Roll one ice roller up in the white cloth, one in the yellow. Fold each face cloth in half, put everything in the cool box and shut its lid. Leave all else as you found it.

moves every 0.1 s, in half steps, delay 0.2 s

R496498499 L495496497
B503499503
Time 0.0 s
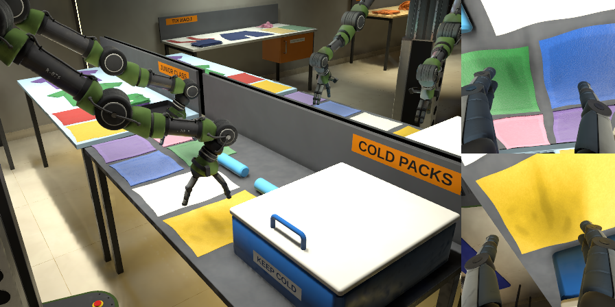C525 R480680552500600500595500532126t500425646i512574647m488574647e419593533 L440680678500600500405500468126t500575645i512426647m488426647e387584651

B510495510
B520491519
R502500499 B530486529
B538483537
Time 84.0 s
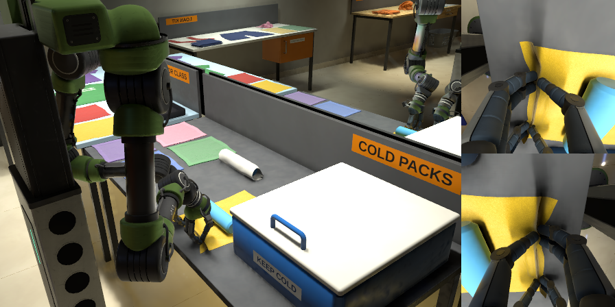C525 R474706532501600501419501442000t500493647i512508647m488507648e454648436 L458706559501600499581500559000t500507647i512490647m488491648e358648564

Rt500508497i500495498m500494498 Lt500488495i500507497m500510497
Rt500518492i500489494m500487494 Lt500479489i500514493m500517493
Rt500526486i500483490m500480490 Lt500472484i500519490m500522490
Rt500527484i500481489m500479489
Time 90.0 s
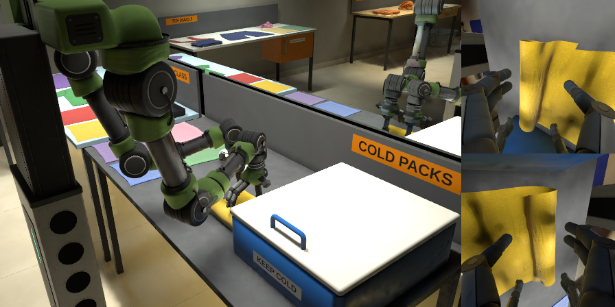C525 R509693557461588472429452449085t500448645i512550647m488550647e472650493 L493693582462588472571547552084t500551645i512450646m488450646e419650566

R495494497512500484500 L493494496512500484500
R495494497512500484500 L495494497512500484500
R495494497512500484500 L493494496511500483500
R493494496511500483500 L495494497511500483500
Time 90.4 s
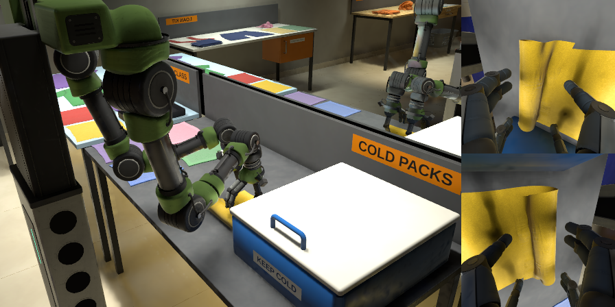C525 R509692557469592477425462446085t500448645i512551647m488550647e468652488 L492692582469593478575538555084t500551645i512450647m488450646e414651564

R496494495512500481500 L493494496513500482500
R493496496513500482500 L495494497513500482500
R496496495513500482500 L495496497513500482500
R495496497512500484500 L496498495511500483500
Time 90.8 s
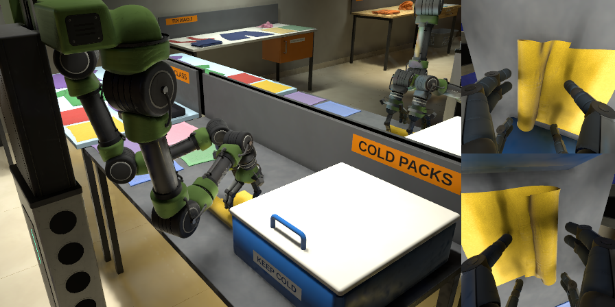C525 R508691557478596484422473444085t500448645i512551647m488550647e465653484 L492691582478596484578527557084t500551645i512450647m488450646e408653562

R495496497509500485500 L496498495511500486500
R495498497508500486500 L495498497510500487500
R497498498510500487500 L495498497510500487500
R496500495510500487500 L497500498508500486500
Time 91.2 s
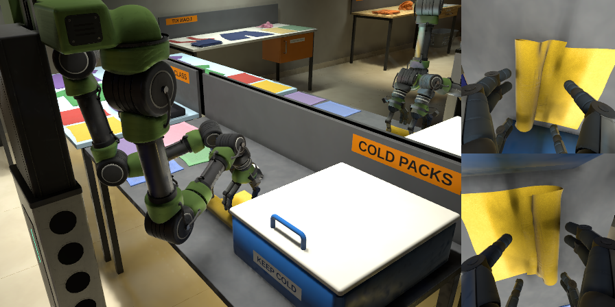C525 R508691557487599490420484443085t500448645i512551647m488550647e461654478 L492691581487599491580516558084t500551645i512450647m488450646e402654560

R495500497510498487500 L495500497508500486500
R495500497507498488500 L497500498507500488500
R497502498506500490500 L495502497509500489500
R497502498506500490500 L497502498508500491500
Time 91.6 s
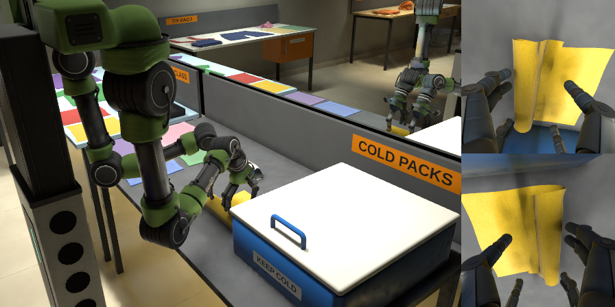C525 R508691556494600495419492442085t500448645i512551647m488550647e459654474 L491691581494600496581507559084t500551645i512450647m488450646e398654559

hold
hold
hold
hold
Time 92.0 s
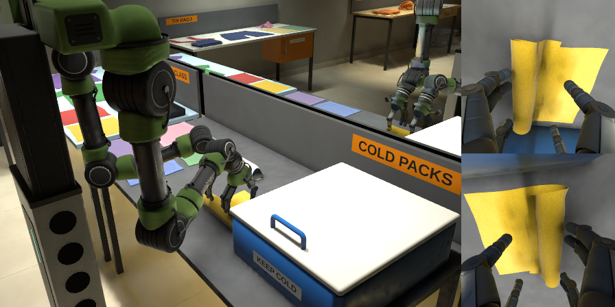C525 R508691556499600499419499442085t500448645i512551647m488550647e457654471 L491691581499600500581501559084t500551645i512450647m488450646e394654559

R502502501504500498500 L500500500502500497500
R503504502505500496500 L503502502503500495500
R505506503506500494500 L505506503504500493500
R507508504507500493500 L507508504505502491500
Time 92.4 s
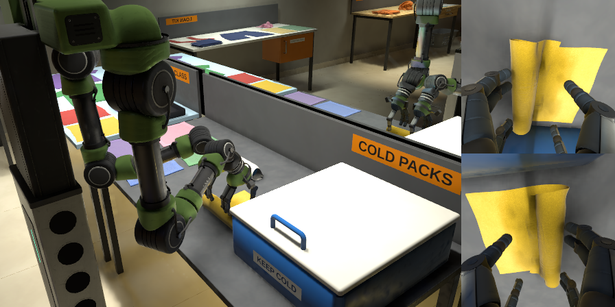C525 R508692557501600500419500441085t500448645i512551647m488550647e457654470 L491692581500600501581499559084t500551645i512450647m488450646e393654559

R507508504507500493500 L507508504505502491500
R507506504505500491500 L507506504
R503504502503500495500 L503504502503500495500
hold
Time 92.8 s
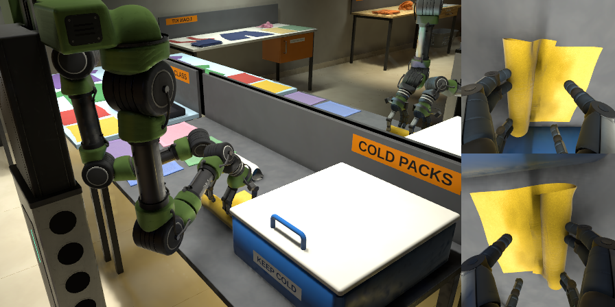C525 R509693557504600503419505442085t500448645i512551647m488550647e456654469 L493693582505600503581494558084t500551645i512450647m488450646e392654558

hold
hold
hold
L500500500
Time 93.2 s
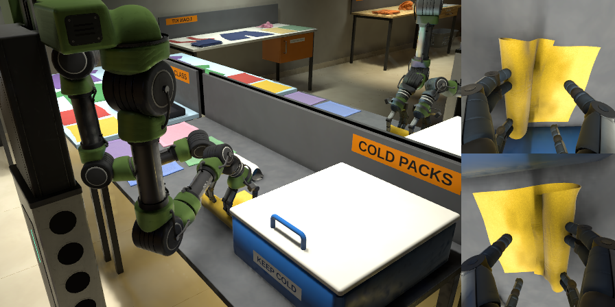C525 R510693558506600504419507442085t500448645i512551647m488550647e456654468 L493693582506600504581493558084t500551645i512450647m488450646e391654558

R498502499 L500502500
R500504500 L500504500
R500506500 L498506499
R505506503i500499500 L503504502
R512504507 L511500509
R519500514 L521498515m500501501
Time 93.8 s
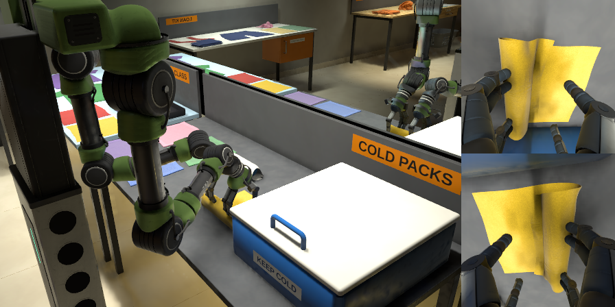C525 R510694558506600504419507442086t500448645i512551646m488551646e456654468 L493694582506600504581493558085t500551645i512449646m488449646e391654558

R524500517m500498500 L525500520
R528500520 L528500520m500502501
R529500518i500498500m500497500 L528500520
R528500520i500497501 L526502519
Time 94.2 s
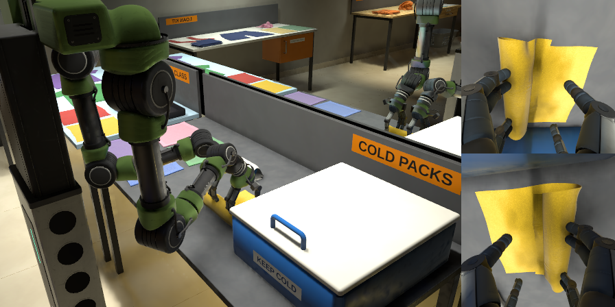C525 R512694560505600504419507442086t500448645i512551646m488551646e457654471 L496694585506600504581493558086t500551645i512449646m488448647e394654559

R528500520 L526502519m500503500
R528502520m500498501 L526502519i500502500
R528502520 L528502520
R528504520 L528502522
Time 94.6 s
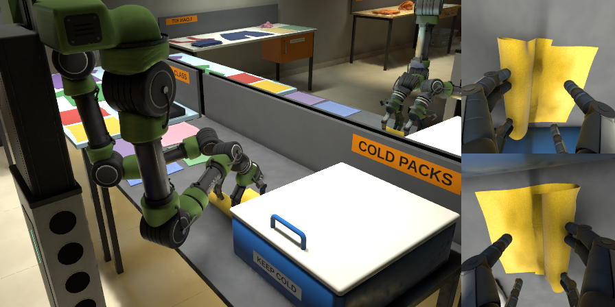C525 R517694563505600504419507442085t500448645i512550647m488550646e459654475 L500694588506600504581493558085t500551645i512449646m488449647e399654560

R528504520 L527504521
R526506519 L528504520i500501501
R526506519 L526506519
R527506517 L526506519m500502501
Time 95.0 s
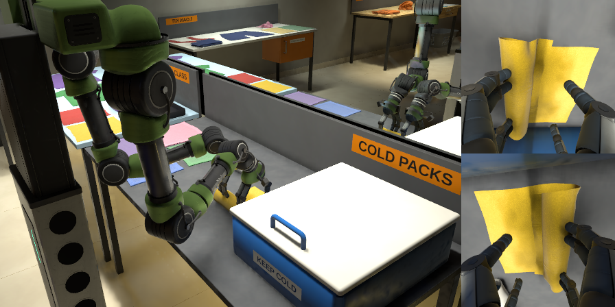C525 R521694566505600504419506442085t500448645i512550647m488550647e462654479 L505694591506600504581493558084t500551645i512450646m488450646e404653561

R526506519 L526508519
R522508514 L521506515
R514506508
hold
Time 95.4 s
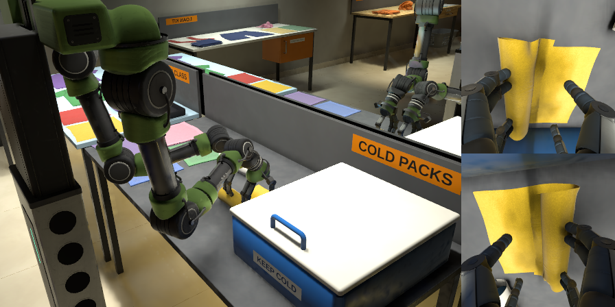C525 R526694569505600504419506442085t500448645i512550647m488550647e465653483 L509694594505600504581493558085t500551645i512449647m488449647e408653562

Rm500498500
Li500502500
hold
R500504500 Lm500503500
R500498500 L501496503
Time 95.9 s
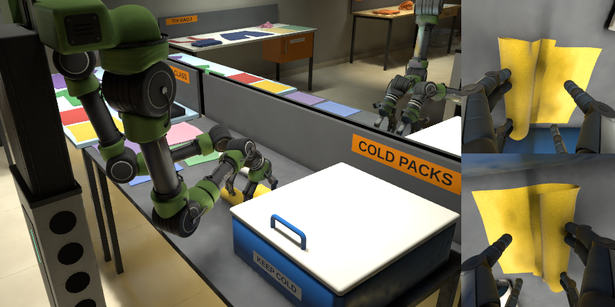C525 R527694570505600504419506442085t500448645i512550647m488550647e466653485 L510694595506600504581493558085t500551645i512450647m488449647e410652563

R502490501502500497500 L501488503
R503484502 L504484505
R505484503i500498500m500499500 L506484506i500499500
R507492504i500499500m500501500 L509490505i500499500m500499500
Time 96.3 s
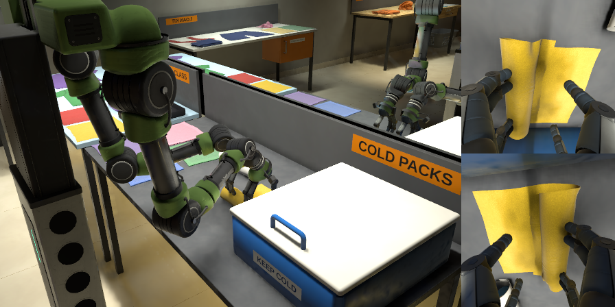C525 R527694570506600504419507442084t500448645i512550647m488549647e466653485 L511694595506600504581493558083t500551645i512451647m488451647e410652563

R507500504i500501500 L509498505m500498500
R505504503
hold
L500502500
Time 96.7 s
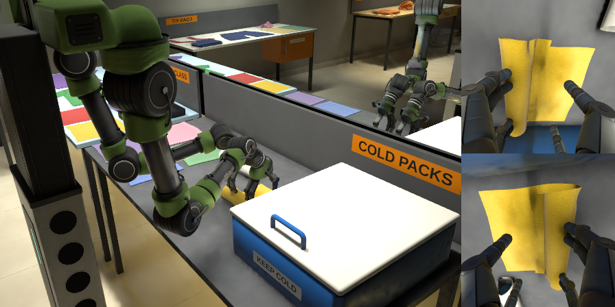C525 R529693571506600505419508442084t500448645i512549647m488549647e466653485 L512692596506600504581493558084t500551645i512450647m488451647e411652563

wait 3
R500502500 L498502499
Ri500500499
R500504500 L498504499
L500504500
R505502503 L504504505
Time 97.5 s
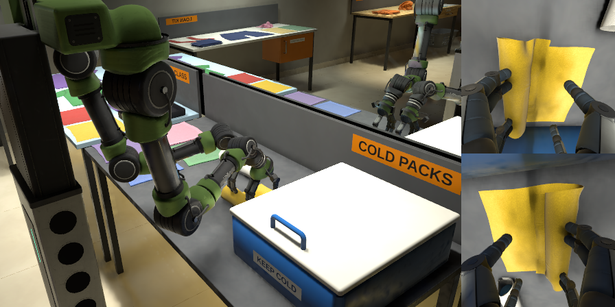C525 R529693571506600505419508442085t500448645i512551646m488550647e466652486 L512693596506600504581493558084t500551645i512450647m488450647e412652563

R511502509i500500501 L513502510
R518502513 L518502513
R521502515 L521502515
R523504516i500498501 L523504516i500501500
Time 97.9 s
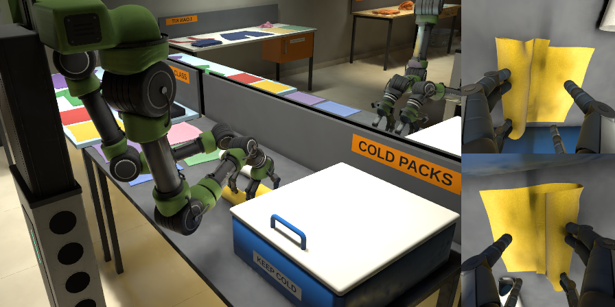C525 R530693572506600505419508442086t500448645i512551646m488551646e467652486 L513693597506600504581493558085t500551645i512449647m488449646e413652564

R523506516 L522504518
R523506516i500497501m500497500 L522506518i500502500
R521506515 L520506517m500502500
R519506514i500497501m500497501 L519506514
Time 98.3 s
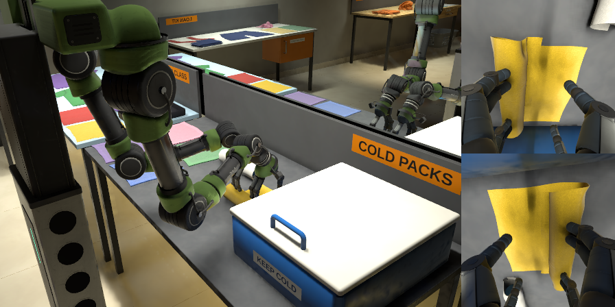C525 R533692575506600504419507442086t500448645i512552646m488552646e470651490 L517692600505600504581493558085t500551645i512449646m488449646e417650565

R518506513i500499501m500499501 L519504514
R518506513 L519504514m500501501
R519506514 L519506514
R519506514 L519506514
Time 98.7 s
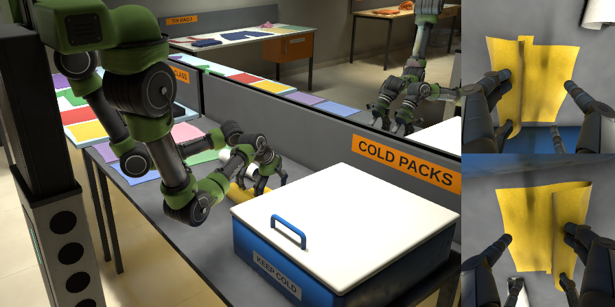C525 R537693577506600504419507442084t500448645i512549647m488549647e472650493 L520693602505600504581494558084t500551645i512450646m488450646e420649566

R519506514i500501500 L518506516i500500501
R518506513m500501500 L517506515i500499501
R518504513m500502500 L518504513i500499501m500499500
R516504512 L518502513i500499500m500499500
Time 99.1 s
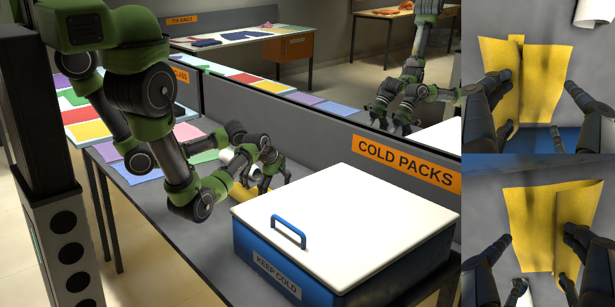C525 R540693580506600504419507442083t500448645i512549647m488549647e474649496 L524694605505600504581493558083t500551645i512451647m488451647e423648568

R516506512 L517504511
R511506509 L511504509
L507502504
R502500501
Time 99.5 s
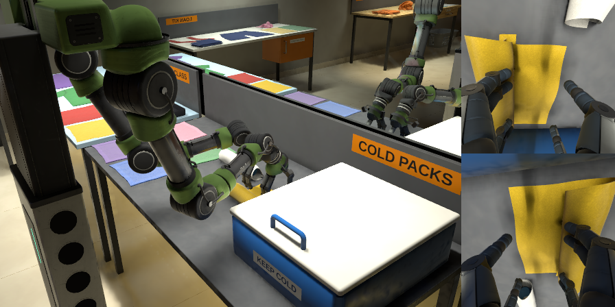C525 R543695582506600505419508442084t500448645i512549647m488550647e476648498 L527695607506600504581493558084t500551645i512450647m488451647e426647569

hold
hold
R495486497501500498500 L496486495501500498500
R490476494502500497500 L493476493502500497500
R482468487 L486468489505500496500
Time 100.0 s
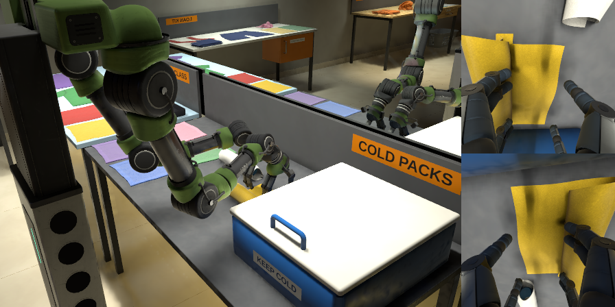C525 R544695582507600505419508442084t500448645i512549647m488550647e477647498 L527695607506600504581492558084t500551645i512450647m488450647e427647569

R476468483502500497500 L479468485
R469474478 L470476479
R465486473 L464486475
R468500476 L467500477
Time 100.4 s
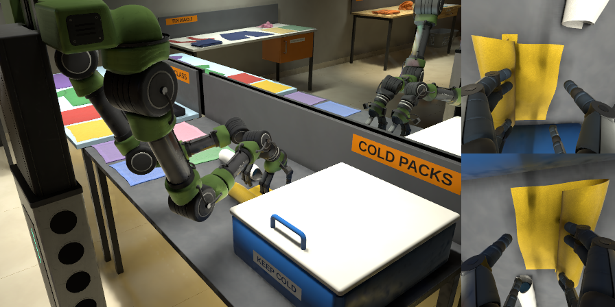C525 R541690581508599506419510442084t500448645i512549647m488550647e475648496 L525690606508599506581490558084t500551645i512450647m488450647e425648568

R473510479 L472510480
R484512488 L484512488
hold
hold
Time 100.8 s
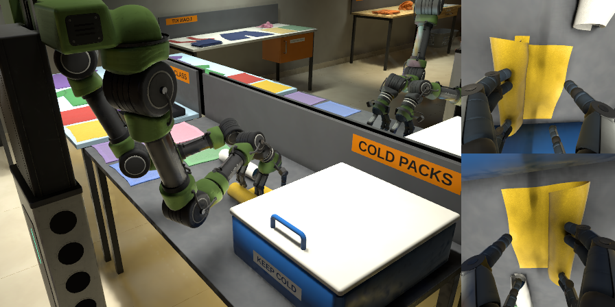C525 R537690577509599506419511442084t500448645i512549647m488550647e471650492 L521690602508599506581490558084t500551645i512450647m488450647e420650566

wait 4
R497498498
L498498499
hold
hold
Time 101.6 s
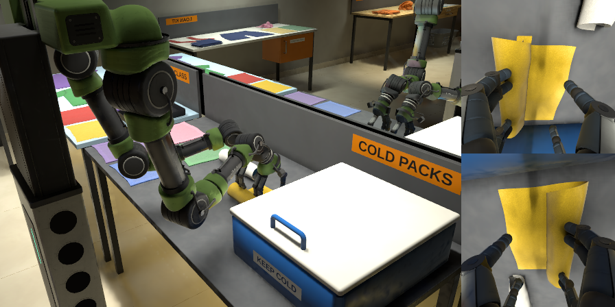C525 R536691577509599506419510442084t500448645i512549647m488550647e471651491 L520691602508599506581490558084t500551645i512450647m488450647e419650566

hold
R498500499 L498500499
R498504499 L498504499
R498506499 L498506499
R500506500 L500508500
R507506504 L507506504
R514506511i500501499 L514506508
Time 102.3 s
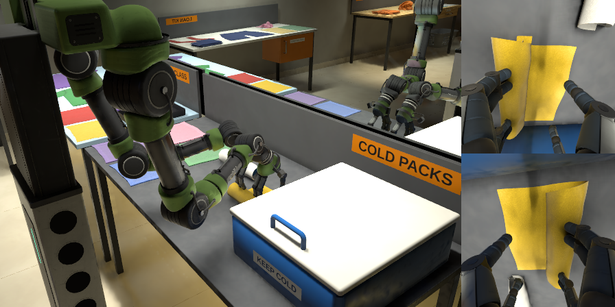C525 R536692577509599506419510442084t500448645i512549647m488550647e470651491 L520692602508599506581490558084t500551645i512450647m488450647e419650566

R519504514 L519504514
R523504516 L521502515
R524504517m500499500 L523502516
R524504517m500498500 L523504516
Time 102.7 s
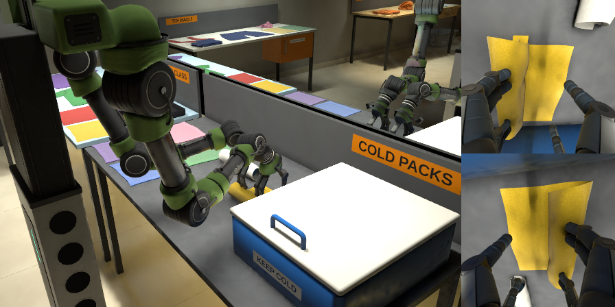C525 R538692578508600506419510442086t500448645i512551646m488552647e472650493 L522692603508600506581490558085t500551645i512449647m488449647e421649566

R523504516 L522504518
R521502515i500500501 L520504517
R519502514 L520502517m500499499
R518502516i500500501 L521502515
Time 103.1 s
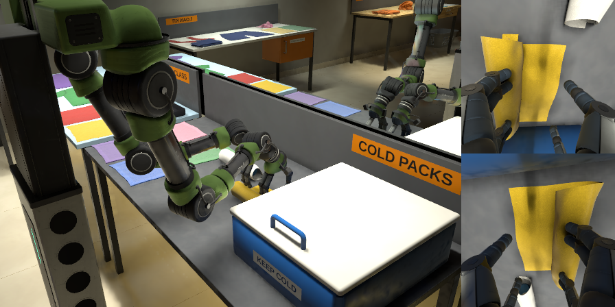C525 R542692581508600506419510442085t500448645i512550646m488550646e475649496 L526692606507600506581490558084t500551645i512450647m488450647e424648568

R521502515 L521500515
R521504515 L521504515
R521508515 L521510515m500500501
R521510515 L522512514
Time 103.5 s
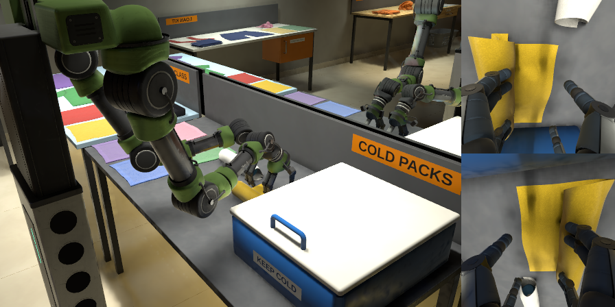C525 R546693584508599506419510442085t500448645i512550647m488550646e477647499 L530693609508600506581490558084t500551645i512450647m488450646e428646569

R519514514 L521514515
R519516514 L519516514
R519516514 L519516514
R518516513 L518516513
